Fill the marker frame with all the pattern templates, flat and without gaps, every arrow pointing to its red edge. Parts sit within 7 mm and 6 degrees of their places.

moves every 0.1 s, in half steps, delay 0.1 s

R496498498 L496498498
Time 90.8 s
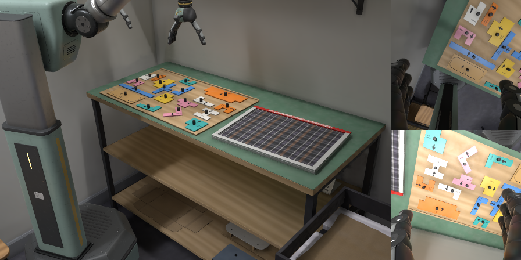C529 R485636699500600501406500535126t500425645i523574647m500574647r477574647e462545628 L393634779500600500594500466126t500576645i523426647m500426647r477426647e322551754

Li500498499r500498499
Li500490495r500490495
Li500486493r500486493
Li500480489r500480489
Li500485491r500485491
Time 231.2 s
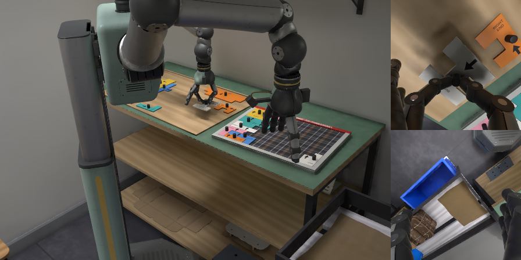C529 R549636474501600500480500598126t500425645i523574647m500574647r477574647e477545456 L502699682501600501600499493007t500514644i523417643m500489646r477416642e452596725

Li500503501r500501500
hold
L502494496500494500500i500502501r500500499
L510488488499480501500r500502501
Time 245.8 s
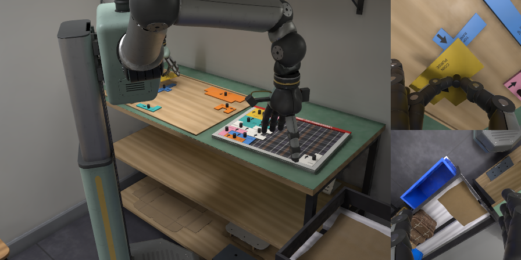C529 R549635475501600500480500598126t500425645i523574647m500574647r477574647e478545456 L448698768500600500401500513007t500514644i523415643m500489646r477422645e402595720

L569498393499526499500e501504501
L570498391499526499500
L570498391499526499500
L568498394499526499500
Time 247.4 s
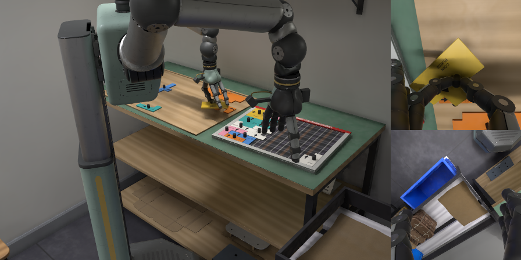C529 R549636474501600500480500598126t500425645i523574647m500574647r477574647e477545456 L510697677501600498439502579007t500514644i523415643m500489646r477422645e458601723

L568500394499526499500e625502439
L567498397499524499500e622486428
L569498398499524499500e611488422
L567498400499526499500e600498416
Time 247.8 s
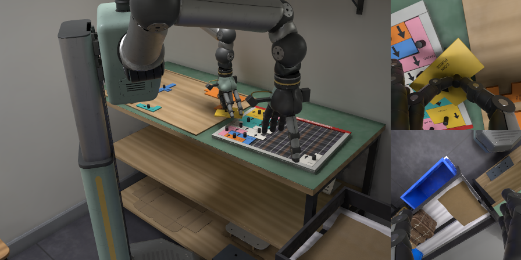C529 R549636474501600500480500598126t500425645i523574647m500574647r477574647e477545456 L526698654501600498455503589007t500514644i523415643m500489646r477422645e484600711

L567498397499528499500e591500410
L566498398499526499500
L563498404499524499500
L559498411499522499500
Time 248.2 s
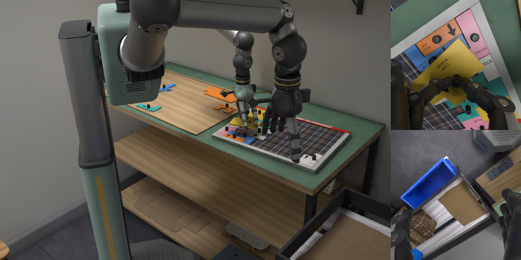C529 R549636474500600500480500598126t500425645i523574647m500574647r477574647e477545456 L541698632500600497474503596007t500514644i523415643m500489646r477422645e504600692

L551498423499518499500
L542498437500516497500
L534498451500514497500
L525502462499510499500
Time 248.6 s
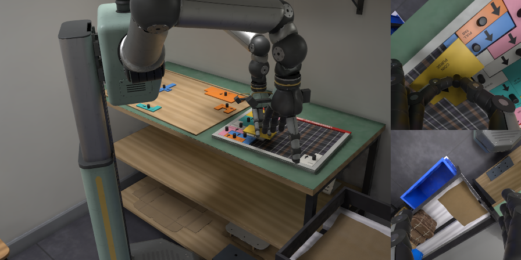C529 R549636474500600500480500598126t500425645i523574647m500574647r477574647e477545456 L553698614500600497488503599007t500514644i523415643m500489646r477422645e515601673

L518512475499506499500
L509520486499504499500
L503524494e506508483
L500526500
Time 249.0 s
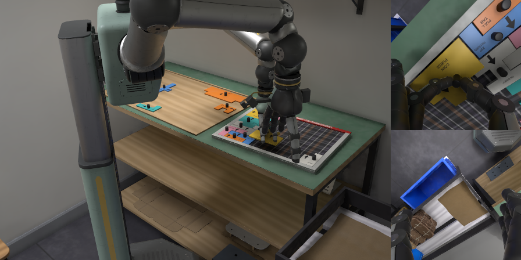C529 R549636474501600500480500598126t500425645i523574647m500574647r477574647e477545456 L558700607500600496494504600007t500514644i523415643m500489646r477422645e517603666

L496526501
L496522501
L497512503
L500502503501500499500
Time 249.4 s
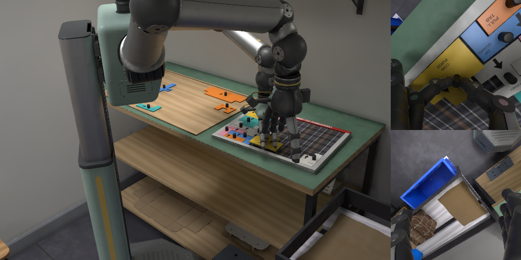C529 R549636474501600500480500598126t500425645i523574647m500574647r477574647e477545456 L558706607500600496494504600007t500514644i523415643m500489646r477422645e518605664

hold
hold
hold
hold
L496496504
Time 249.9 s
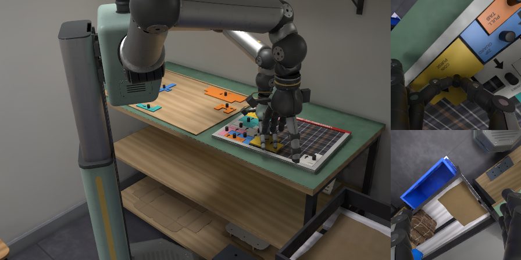C529 R549636474501600500480500598126t500425645i523574647m500574647r477574647e477545456 L558707607500600497494503600007t500514644i523415643m500489646r477422645e518605664

hold
hold
hold
L499500501499500501500
L497502500499498501500
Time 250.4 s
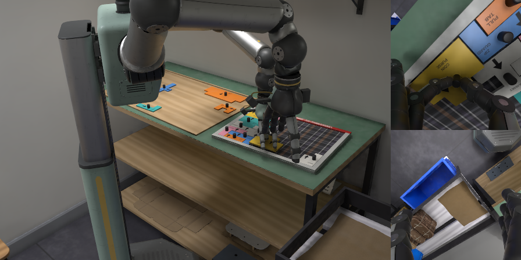C529 R549636474500600500480500598126t500425645i523574647m500574647r477574647e477545456 L558707607500600497494503600007t500514644i523415643m500489646r477422645e518605664

L497504500
L497506500
L497506503
L497506503
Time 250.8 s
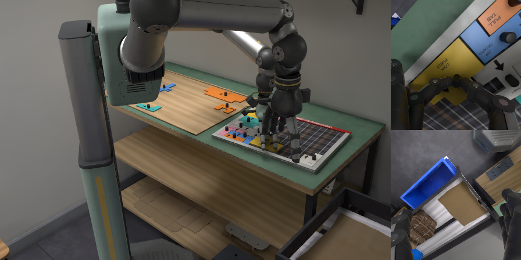C529 R549636474500600500480500598126t500425645i523574647m500574647r477574647e477545456 L558708607500600496493504600007t500514644i523415643m500489646r477422645e518606664

L496504501
L494502500
L496500501
L497502503
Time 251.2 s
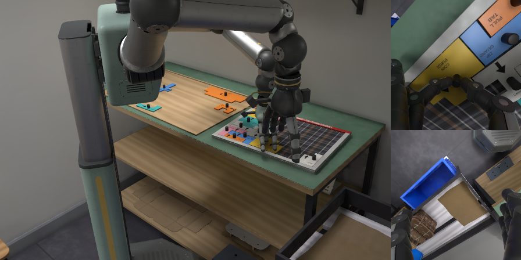C529 R549636474500600500480500598126t500425645i523574647m500574647r477574647e477545456 L557709607500600496493504600007t500514644i523415643m500489646r477422645e518607664

hold
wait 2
Lt500489495i500498499m500517492
Lt500500501i500499500m500501500
Lt500501500m500499500
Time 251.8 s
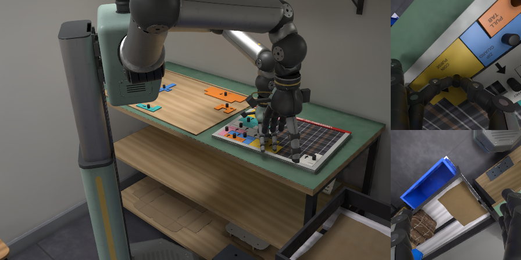C529 R549636474501600500480500598126t500425645i523574647m500574647r477574647e477545456 L557710607500600496493504600008t500514644i523415643m500489646r477422645e518607664

hold
Lt500501499i500501500m500500499
Li500499500m500499499r500498499
Lt500505500i500498499m500495500r500496498
Lt500508500i500490493m500492500r500486493
Lt500507501i500487491r500483490
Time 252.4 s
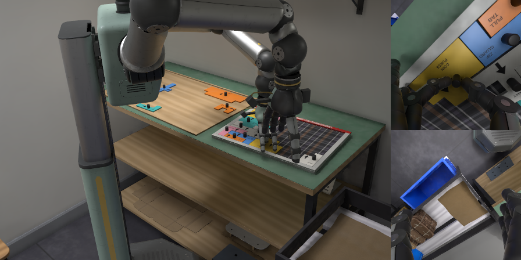C529 R549636474500600500480500598126t500425645i523574647m500574647r477574647e477545456 L557710607500600496493504600014t500517644i523414642m500486646r477421644e518607664

Lt500503500m500496500
L496484501r500488491
L496458501t500499500
L494450508i500496497r500494495
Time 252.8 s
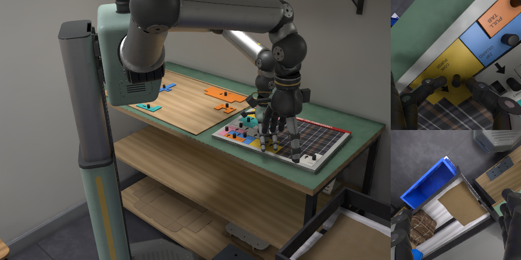C529 R549636474500600500480500598126t500425645i523574647m500574647r477574647e477545456 L557709607500600496493504600026t500523644i523404635m500479646r477404634e518607664

L485464519500498500500i500496497
L474482539500494500500i500496496
L460494560500492500500i500496497r500499499
L447498581500490500500i500496496
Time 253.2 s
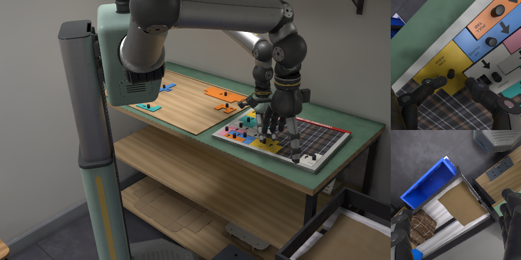C529 R549636474500600500480500598126t500425645i523574647m500574647r477574647e477545456 L554701612500600496491504600025t500522644i523401632m500479646r477398630e516602671

L435498598500488500500i500496496e451494591
L428498604499486501500i500498498e440492593
L425498607500486503500e427492597
L427500603501486501500e424498586
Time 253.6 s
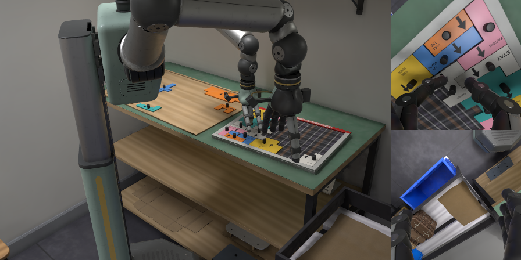C529 R549636474500600500480500598126t500425645i523574647m500574647r477574647e477544455 L542700632501600496482504598025t500522644i523397629m500479646r477398629e504601691

L427500603501486501500e415498581
Re506496503 L428498602500486500500e405492577
L424502603500486500500e396496571
L421500603501486501500e388498565
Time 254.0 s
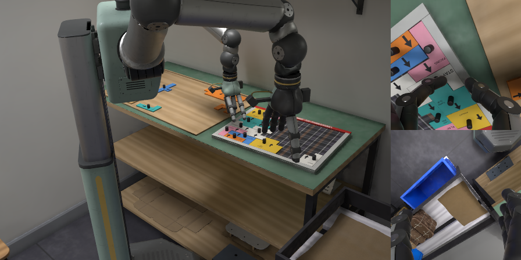C529 R549636474500600500480500598126t500425645i523574647m500574647r477574647e477544455 L526701654501600497472503596025t500522644i523397629m500479646r477398629e485600710

L424496603501486501500e384494555
L424500600501486501500e380498545
L424498600500486500500e378492534
L424498600500486500500
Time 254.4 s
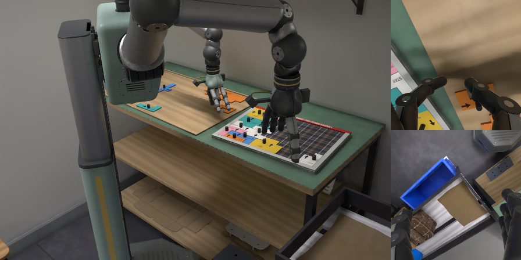C529 R549636474500600500480500598126t500425645i523574647m500574647r477574647e477545456 L509701677501600497462503592025t500522644i523397629m500479646r477398629e458599723

L423500599501486501500
L420500599501486501500
L421500597503486500500
L421500597503486500500
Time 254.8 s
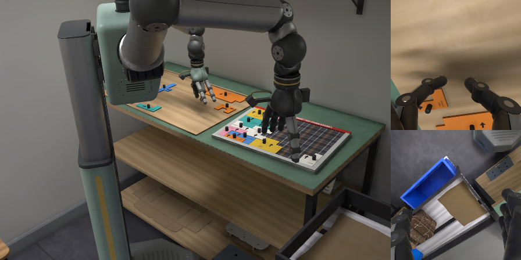C529 R549636474501600500480500598126t500425645i523574647m500574647r477574647e477545456 L492701699501600497452503588025t500522644i523397629m500479646r477398629e430599726

L421500597501486501500
L418498597501486501500
L417498596501486501500e421504473
L419500594503486500500
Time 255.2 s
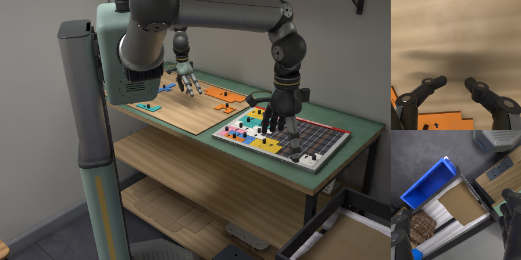C529 R549636474501600500480500598126t500425645i523574647m500574647r477574647e478545456 L474701720501600498443502582025t500522644i523397629m500479646r477398629e407598722

L417500593503486500500
L414500593501486501500
L414500596501486501500e468500484
L414500593503486500500
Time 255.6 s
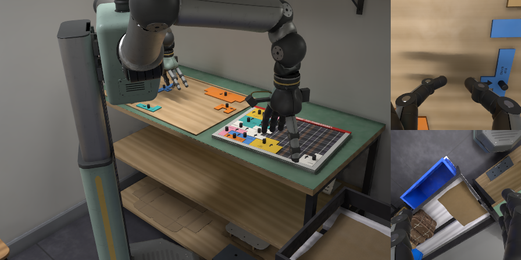C529 R549636475501600500480500598126t500425645i523574647m500574647r477574647e478545456 L455701741500600498434502576025t500522644i523397629m500479646r477398629e394598716

L412498593503486500500
L410498591501486501500
L410498591501486501500e506498506
L410500591501486501500e517502509
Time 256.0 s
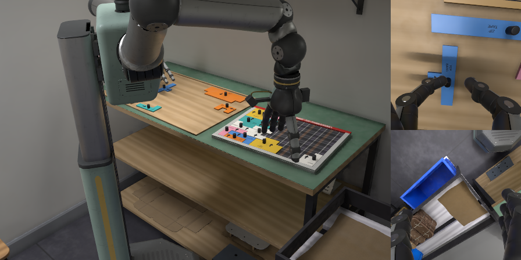C529 R548636475501600500480500598126t500425645i523574647m500574647r477574647e478545456 L436701761501600499427501568025t500522644i523397629m500479646r477398629e391597715

L409500590501486501500e529502513
L413498583503486503500e538502519
L423500573503488503500e548508524
L441506554501492501500
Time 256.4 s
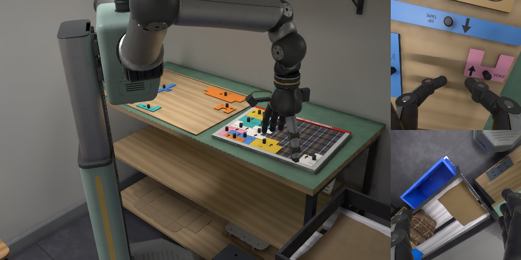C529 R549635475501600500480500598126t500425645i523574647m500574647r477574647e478545456 L417701781500600499420501560025t500522644i523397629m500479646r477398629e397597718

L458514537503494500500
L477514519
L490506507
hold
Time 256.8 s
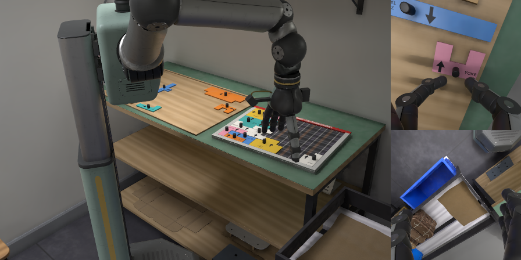C529 R549636475501600500480500598126t500425645i523574647m500574647r477574647e478545456 L408704790500600499417501556025t500522644i523397629m500479646r477398629e406600721

hold
hold
hold
hold
L499498496
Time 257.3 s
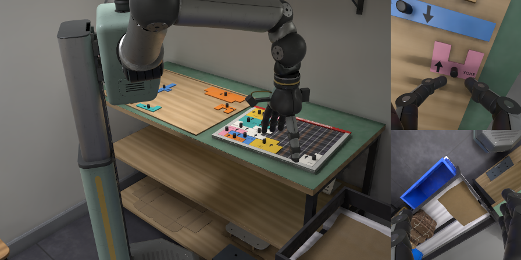C529 R549636475501600500480500598126t500425645i523574647m500574647r477574647e478545456 L408704790500600500417500556025t500522644i523397629m500479646r477398629e406600721

L500498494
hold
hold
hold
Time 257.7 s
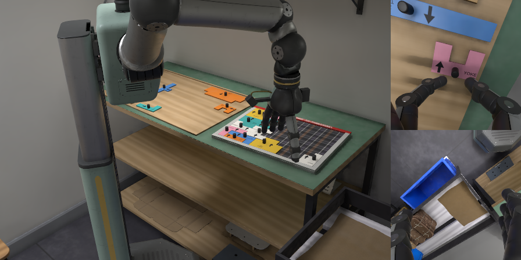C529 R548636475501600500480500598126t500425645i523574647m500574647r477574647e478545456 L408704789500600500417500556025t500522644i523397629m500479646r477398629e405600721

L500506497
L500514497
L500520497
L500524497
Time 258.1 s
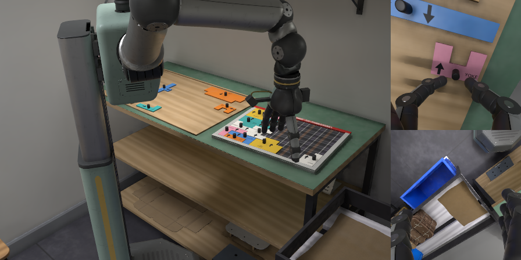C529 R549636475501600500480500598126t500425645i523574647m500574647r477574647e478545456 L408706789500600500417500556025t500522644i523397629m500479646r477398629e406600721

L500520497e510498504
L500512497e508494503
L497504497
hold
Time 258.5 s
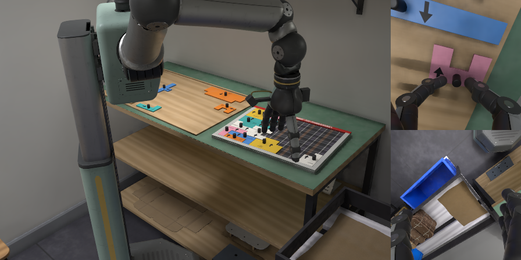C529 R549635475501600500480500598126t500425645i523574647m500574647r477574647e478544456 L408710789500600500417500556025t500522644i523397629m500479646r477398629e408600722

hold
Lm500501500
Lt500496500m500504500
hold
Lm500504500
